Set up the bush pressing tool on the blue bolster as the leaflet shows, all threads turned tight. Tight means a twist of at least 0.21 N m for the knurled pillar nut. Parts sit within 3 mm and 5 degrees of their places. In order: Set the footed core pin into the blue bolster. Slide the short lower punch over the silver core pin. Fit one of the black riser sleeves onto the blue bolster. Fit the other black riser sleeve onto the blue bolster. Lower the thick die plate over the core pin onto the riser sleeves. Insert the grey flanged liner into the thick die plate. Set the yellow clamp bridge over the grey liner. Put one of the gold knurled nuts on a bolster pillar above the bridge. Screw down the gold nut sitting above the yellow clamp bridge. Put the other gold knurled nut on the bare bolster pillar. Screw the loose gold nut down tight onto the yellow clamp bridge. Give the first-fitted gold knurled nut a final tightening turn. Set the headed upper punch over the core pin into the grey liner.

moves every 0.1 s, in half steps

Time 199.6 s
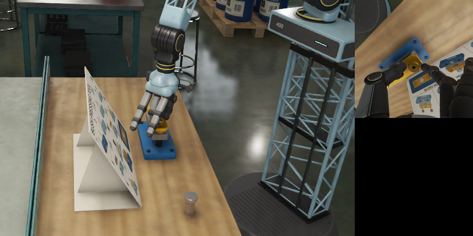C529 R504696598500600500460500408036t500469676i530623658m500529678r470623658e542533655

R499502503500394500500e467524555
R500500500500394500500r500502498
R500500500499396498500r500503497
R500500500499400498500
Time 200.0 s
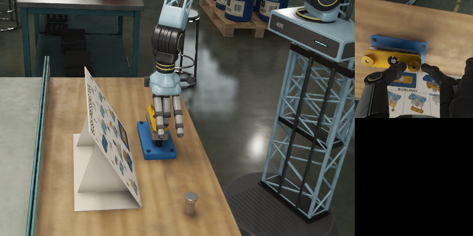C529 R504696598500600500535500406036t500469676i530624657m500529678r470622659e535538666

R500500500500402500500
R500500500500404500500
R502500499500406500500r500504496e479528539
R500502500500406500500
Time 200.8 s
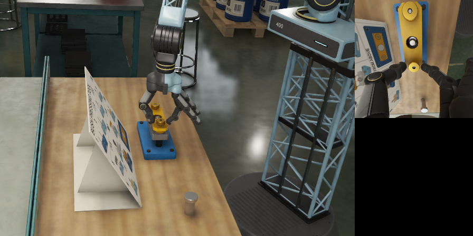C529 R504696598500600501599500516036t500469676i530624657m500529678r470622659e526550682

R502500499500412500500
R500502500498430501500
R500500500498450501500
R502500499500470500500
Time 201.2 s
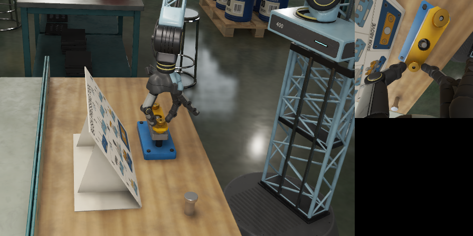C529 R504696598499600500581501559036t500469676i530624657m500529678r470622659e524555687

R500500500500482500500
R500500500500490500500
hold
hold
hold
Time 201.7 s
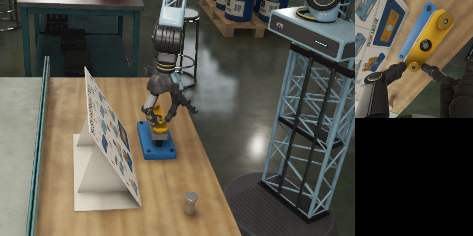C529 R504696598499600500577500564036t500469676i530624657m500529678r470622659e524555687

Rt500503500m500497500r500502498
Rt500505500m500495500
R500500500500502500500t500505500m500495500
R500500500500504500500t500505500m500495500r500503497
R500500500500512500500t500501500m500495500e499502503
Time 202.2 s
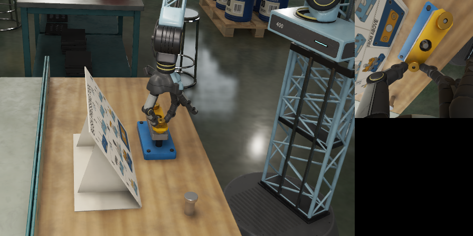C529 R504696598499600500578500563028t500473676i530624657m500524678r470621660e524555687

R500500500500526500500t500503499m500494498
R500500500500552500500t500510497i500495505m500484494r500501499
R500500500500576500500t500518494i500493506m500474489r500497502e523452451
R500500500500588500500t500519493i500493506m500472488r500494505e536432425
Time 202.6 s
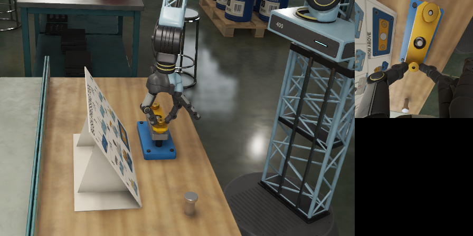C529 R504696598500600500595500532024t500475676i530621661m500522678r470618663e526551683

R500498500500594500500t500520493i500492506m500472488r500493505
R500498500500596500500i500492506r500495503
R500498500499596498500i500492506r500496503
R500498500500596500500i500492505r500494504
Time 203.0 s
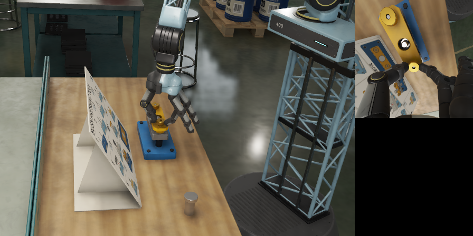C529 R504696598500600500593500464023t500476676i530611668m500522678r470610669e532542671

R500498500502598499500i500492505r500494504
R500498500502600499500r500498501
R500498500500604500500i500494503r500499501
R502498499500606500500r500499501
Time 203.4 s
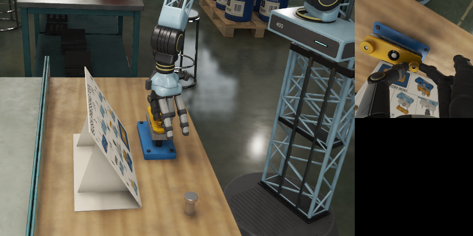C529 R504696598500600500545500411023t500476676i530603673m500522678r470606671e537536662

R502498499500606500500i500496502r500498501
R502498499500606500500i500496502r500502499
R502498499500606500500
R500498500500606500500
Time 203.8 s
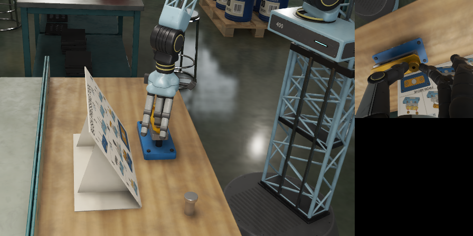C529 R504696598500600500479500402023t500476676i530599675m500522678r470603673e543532652

R500498500502606499500i500497501
R502498499502606499500
R502498499500606500500
R502498499500606500500
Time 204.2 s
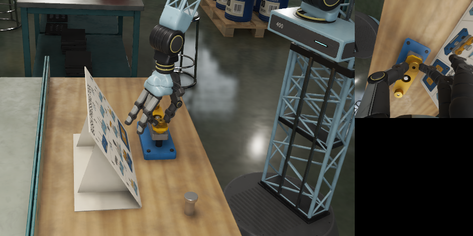C529 R504696598500600500412500453023t500476676i530595676m500522678r470606672e550530642

R502498499500606500500
R502498499502604499500e529496458
R502498499502604499500
R500498500500602500500
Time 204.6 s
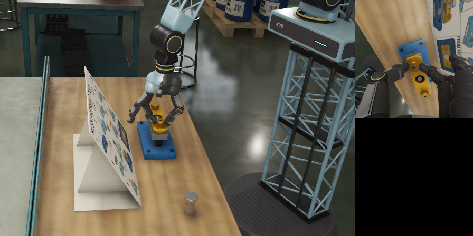C529 R504696598501600500404501528023t500476676i530595676m500522678r470606671e556530633

R500498500501588502500
R500498500501568502500
R500498500500538500500
hold
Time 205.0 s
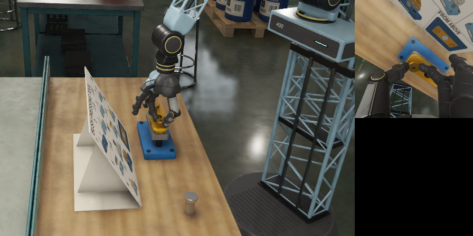C529 R504696598500600500430500571023t500476676i530595676m500522678r470606671e560530626

hold
Rt500513495m500479492r500501499
Rt500504499m500494498r500501500
R500498500500492500500t500499500m500501500
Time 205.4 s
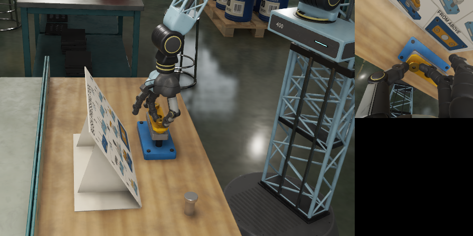C529 R504696598500600500430500571024t500475676i530595676m500523678r470605672e560530626

R500498500500484500500r500501499
R500498500500462500500t500499500
R500500500500438500500m500500499r500498501
R500500500500414500500t500497500m500503500
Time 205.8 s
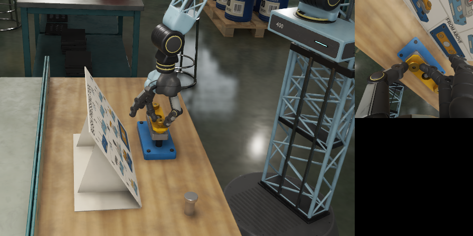C529 R504696598500600500417500556028t500474676i530595676m500525678r470606671e558530629

R501500502500398500500t500495500i500511494m500505500r500507496
R501500502500388500500t500494499i500517491r500514490
R502500499499386498500t500497500i500517490m500502500r500514490e462504555
R502500499499388498500t500499500i500516489r500511491
